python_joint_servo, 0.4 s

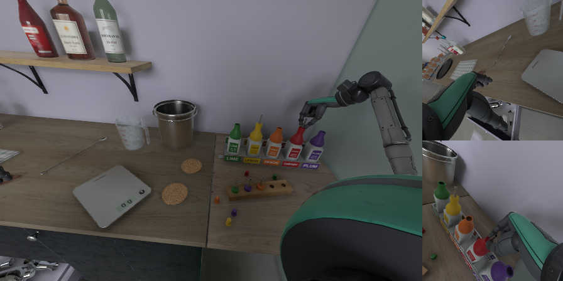R joints -13 67 66 76 78 -90 -19, 335 -693 215, 10 16 -98, 97 -23 6, 2, tips 14 34 124, 16 58 126, 7 45 62, -11 43 56, -22 41 51. L joints 46 21 -15 104 22 -102 19, 572 207 153, 0 0 -100, -100 0 0, 96, tips 15 12 123, 21 -106 124, 4 -106 125, -13 -107 122, -28 -104 102. Torso joints 262. Base. Head -36 29. Camera 121 -53 475, 66 -51 -56, -58 -81 6
right.servo_j([-0.229, 1.168, 1.160, 1.319, 1.355, -1.578, -0.333])
right.gripper.move(0.002)
right.move_thumb(0.014, 0.034, 0.124)
right.move_index(0.016, 0.058, 0.126)
right.move_middle(0.007, 0.045, 0.062)
right.move_ring(-0.011, 0.043, 0.056)
right.move_little(-0.022, 0.041, 0.051)
left.servo_j([0.811, 0.365, -0.257, 1.821, 0.376, -1.773, 0.331])
left.gripper.move(0.096)
left.move_thumb(0.015, 0.012, 0.123)
left.move_index(0.021, -0.106, 0.124)
left.move_middle(0.004, -0.106, 0.125)
left.move_ring(-0.013, -0.107, 0.122)
left.move_little(-0.028, -0.104, 0.102)
torso.move(0.262)
base.move(0.000, 0.000, 0.000)
head.move(-0.623, 0.504)

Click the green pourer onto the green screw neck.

right.servo_j([-0.216, 1.206, 1.176, 1.327, 1.366, -1.628, -0.318])
right.gripper.move(0.012)
right.move_thumb(0.014, 0.028, 0.124)
right.move_index(0.015, 0.066, 0.126)
right.move_middle(0.007, 0.043, 0.071)
right.move_ring(-0.010, 0.040, 0.062)
right.move_little(-0.021, 0.038, 0.057)
